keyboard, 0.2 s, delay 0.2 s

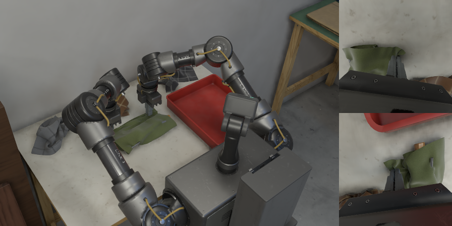R -45 1191 1251, 0 100 0, 60 0 -80, 2. L -195 1191 1139, 0 100 0, -60 0 80, 2. Base. Camera 1212, 2 69 72, 100 -3 0

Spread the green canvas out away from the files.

R> d2 r19 s3 x2 L> d2 r20 s4 x2
